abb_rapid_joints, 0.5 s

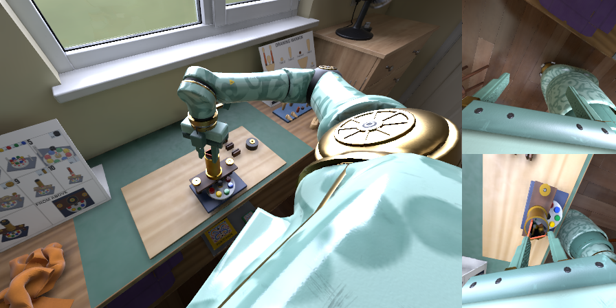R joints 63 66 -58 126 -141 118 90, 392 -294 916, -1 2 -100, -97 -26 0, 34. L joints -19 6 8 122 47 -116 35, 243 297 673, 0 0 -100, 0 -100 0, 110. Torso joints 295. Base. Head -52 49. Camera 130 -62 1327, 40 -52 -76, -79 -61 0
T_ROB_R: MoveAbsJ [62.6,66.0,-57.9,125.6,-140.9,118.0,90.3], vmax, fine, tool0;
T_ROB_R: g_MoveTo 34.0;
T_ROB_L: MoveAbsJ [-19.3,5.6,7.5,122.2,47.2,-116.1,35.3], vmax, fine, tool0;
T_ROB_L: g_MoveTo 110.0;
Set_torso [294.9];
Set_base [0.0,0.0,0.0];
Set_head [-52.5,49.4];

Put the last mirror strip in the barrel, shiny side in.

T_ROB_R: MoveAbsJ [64.6,66.3,-57.5,125.9,-140.1,120.0,89.2], vmax, fine, tool0;
Set_base [-0.1,0.0,0.0];
